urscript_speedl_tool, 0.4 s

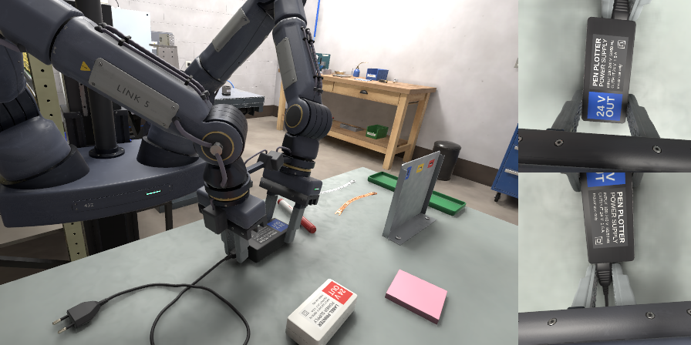R -15 337 438, 12 98 15, 76 0 -65, 18. L 62 339 514, -17 96 -20, -75 0 66, 50. Camera 359, 3 39 92, 100 -7 0

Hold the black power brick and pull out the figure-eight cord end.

speedl(in_tool([-0.011, 0.000, -0.002, 0.00, 0.00, 0.00]), a=5) # right
rq_move(255) # right
speedl(in_tool([0.003, 0.001, 0.000, 0.00, 0.00, 0.00]), a=5) # left
rq_move(163) # left
